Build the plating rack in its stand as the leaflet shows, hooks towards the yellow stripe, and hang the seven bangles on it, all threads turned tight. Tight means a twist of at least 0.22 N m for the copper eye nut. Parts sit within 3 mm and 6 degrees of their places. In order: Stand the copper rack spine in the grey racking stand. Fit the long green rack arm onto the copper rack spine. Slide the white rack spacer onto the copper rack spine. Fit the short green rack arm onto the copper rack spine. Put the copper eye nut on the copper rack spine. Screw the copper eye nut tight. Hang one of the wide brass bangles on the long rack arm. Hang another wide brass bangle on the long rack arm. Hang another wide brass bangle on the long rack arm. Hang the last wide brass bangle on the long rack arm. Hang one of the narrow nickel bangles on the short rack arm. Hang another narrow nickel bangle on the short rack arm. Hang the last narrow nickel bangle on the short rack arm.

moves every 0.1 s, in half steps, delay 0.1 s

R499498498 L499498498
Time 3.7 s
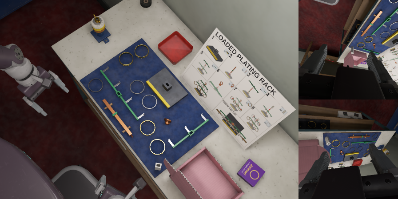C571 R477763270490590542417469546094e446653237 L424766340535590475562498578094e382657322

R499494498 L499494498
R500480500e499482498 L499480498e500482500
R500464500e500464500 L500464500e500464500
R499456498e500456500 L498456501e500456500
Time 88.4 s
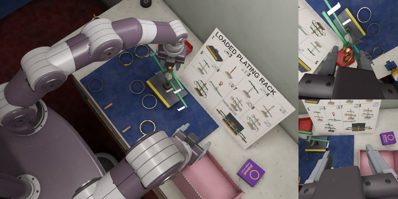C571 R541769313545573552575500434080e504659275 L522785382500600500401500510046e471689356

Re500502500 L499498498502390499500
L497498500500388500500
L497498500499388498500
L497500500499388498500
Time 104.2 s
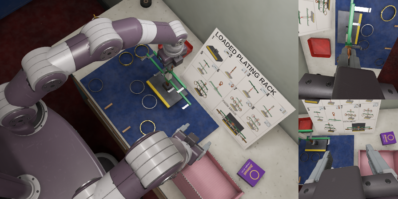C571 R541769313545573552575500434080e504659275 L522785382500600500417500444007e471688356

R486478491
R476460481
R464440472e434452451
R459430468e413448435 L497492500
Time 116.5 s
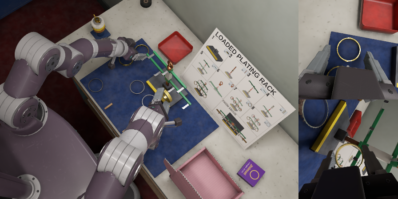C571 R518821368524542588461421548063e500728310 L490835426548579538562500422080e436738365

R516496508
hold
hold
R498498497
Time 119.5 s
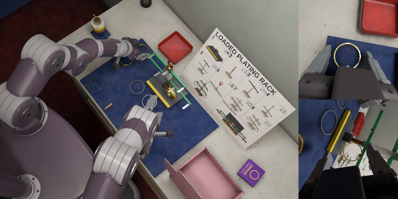C571 R509821355527546585477418552080e496726310 L494841428548578539562500422077e440743368

Le504504502
hold
L498496497503500500475
L498498497
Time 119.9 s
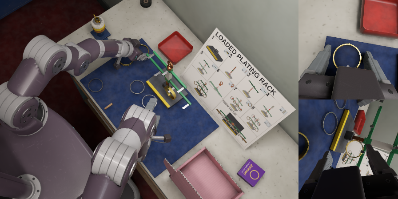C571 R508820353529546584484416552080e494725310 L495842429548578539562500422076e441744369

L500498497500500500500
L500498497
hold
hold
R496496488499510513500 L496472498501502502500
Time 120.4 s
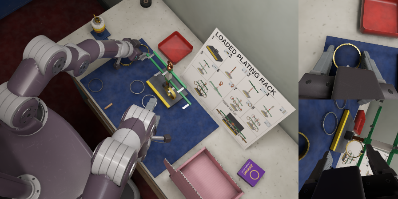C571 R508820352529546584484416552080e494725310 L495842429548578539562501422064e440745368

R492496479501520524500 L493448498502504506500
R491500477501522529500 L486452498505512516500e514428519
R494504482501522529500 L476472495506520525500
R498506487500524527500 L472486496507522530500
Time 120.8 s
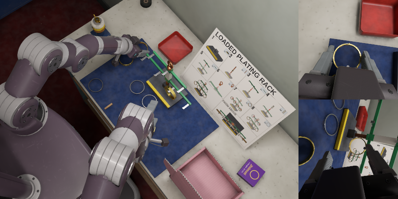C571 R507820349531550581502415553080e492722311 L493835429546580539559505419064e441735370

R497508490499524528500 L472496496507522532500
R497506490501524529500 L470496497508522531500
R497506490501524529500 L470496497508522531500
R496506488500522527500 L470496497510522530500
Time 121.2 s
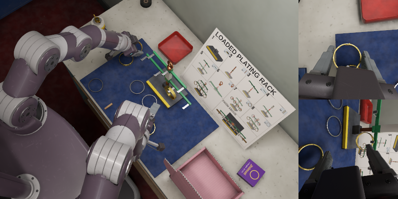C571 R507822347534557575529418549080e490720312 L487833429534587536541521411064e444727374

R496506488500522527500 L472496496510522530500
R496508488501524529500 L469496495510524527500
R496508491500524530500 L470494497510524527500
R496506491499522528500 L469494498512526526500
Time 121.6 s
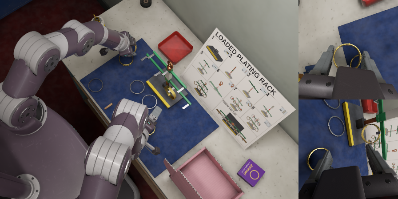C571 R506824345534564570554426541080e489718313 L481833428521590538519534408064e447722376

R496506488500522527500 L469494498512526526500
R496508488501524529500 L470496497512526523500
R496508488501524529500 L472494499514528522500
R496506488500522527500 L470494497514528522500
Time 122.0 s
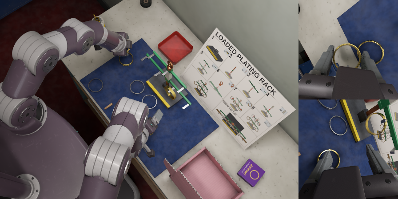C571 R505826344531570564574440530080e489716313 L475832429512590542494543410064e447720375

R496506491500522527500 L473492497514528519500
R496506491501522529500 L475492496514530519500
R494506489501522529500 L479492495513530518500
R496506488500524530500 L484490492515532517500
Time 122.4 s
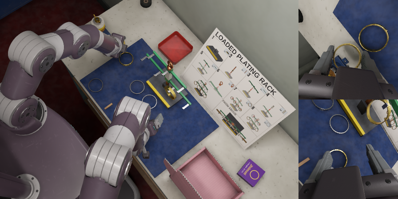C571 R504827342526576560589457515080e491714313 L469831429509587549467549419064e444721372

R494508489499522528500 L489490488513532515500
R493508488500522527500 L498486484511532512500
R495508486501524529500 L507486480512534509500
R493512483501524529500 L514486475511536504500
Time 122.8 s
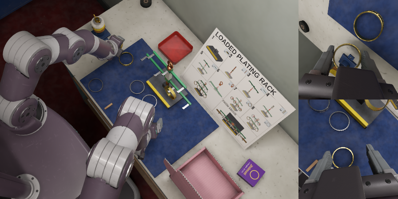C571 R503829340520581556597477499080e493713312 L467829427513583554444551435064e440721367

R489516478500522527500 L515488474508536501500
R489520478501516522500 L517490473509538498500
R490520480501510514500 L516492471509538498500
R495514486 L520494470509536496500
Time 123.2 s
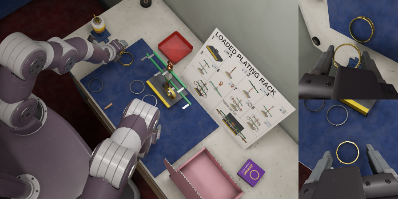C571 R501833336512584554598497483080e497716311 L470827422526579555428554456064e435722361

L520494470508536494500
R500498497500500500500 L521492467507538492500
L519492466508538491500
R499498498 L519492466509536488500
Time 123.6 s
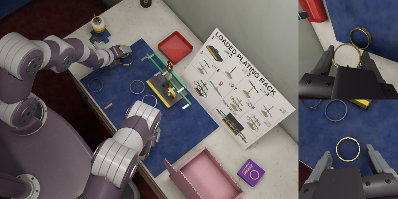C571 R500835335511584553598500480080e497717310 L475826416543575550421558481064e433720361

L521492467511536487500
L521492467511536484500
L519492469513534483500
L517492470511532482500
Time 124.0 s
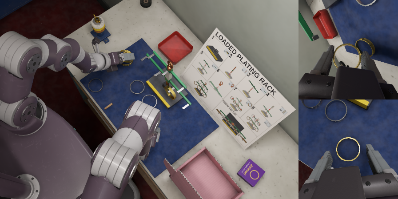C571 R500835335511584553598499480080e497717311 L479825409562567541425566506064e431721363

L517490470511532482500
L517490470513532481500
L517490470512532479500
L516490471512530479500
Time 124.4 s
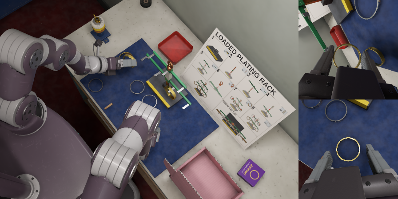C571 R500835335511584553598499480080e497717311 L483823402579555529438574528064e428726365

L521490475512530479500e508520558
L534492492510526483500
L544492510506518488500
L541494519505510494500
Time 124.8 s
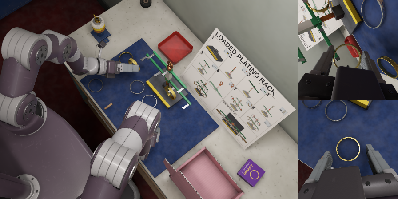C571 R500835335511584553598499480080e497717311 L488822398590541515457578545064e429731373

L530494520
L514496512
hold
hold
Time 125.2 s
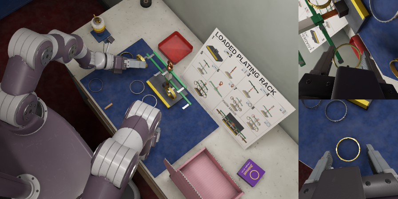C571 R500835335511584553598499480080e497717311 L495821402592538511462579548064e432734375

hold
L511500502499500498500
L519504506496502498500
L514508505
L504510499
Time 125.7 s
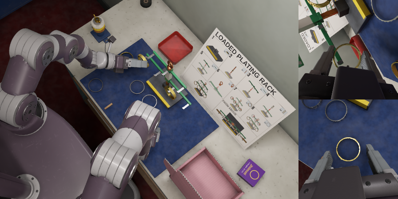C571 R500835335511584553598499480080e497717311 L497822402592537510463580547064e433736375

L500512497
L499512498500500500516
hold
L499500498
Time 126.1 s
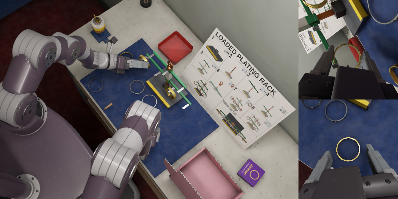C571 R500835335511584553598499480080e497717311 L498825403592537510463580547073e433739375

hold
hold
hold
hold
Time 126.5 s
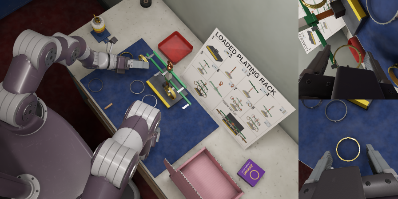C571 R500835335511584553598499480080e497717311 L498825403592537510463580547080e433739375

R501504512500500500497 L479498481
R502510523502500499500 L453496467498498501500
R500516517 L428488473490492500500
R499520506 L413482490482488499500
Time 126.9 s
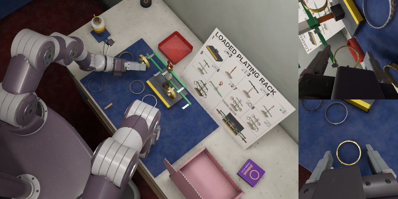C571 R501836338511584553598499481077e496719311 L493825400592538510462580546080e430737375

R500522503 L424482504474484499500
R501520504 L445484513473482500500
R502512503 L472492509481488501500
R502504499
